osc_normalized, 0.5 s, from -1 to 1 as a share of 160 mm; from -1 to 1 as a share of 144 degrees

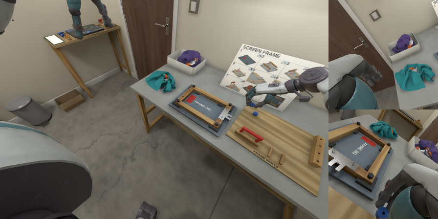R 848 -229 78, 1 0 -100, 25 97 0, 17, tips 22 38 153, 34 76 155, 9 75 154. L 541 517 446, 0 0 -100, -100 0 0, 119, tips 21 13 152, 30 -130 154, 6 -130 154. Base. Camera 197 34 600, 55 29 -78, 46 -89 0

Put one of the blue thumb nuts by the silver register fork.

[-0.170, 0.234, 0.042, 0.000, 0.000, 0.256, 0.96, 0.000, 0.000, 0.000, 0.000, 0.000, 0.000, 0.000, 0.000, 0.000, 0.000, 0.000, 0.000, 0.000, 0.000, 0.000, -1.00, 0.000, 0.000, 0.000, 0.000, 0.000, 0.000, 0.000, 0.000, 0.000, 0.000, 0.000, 0.000]
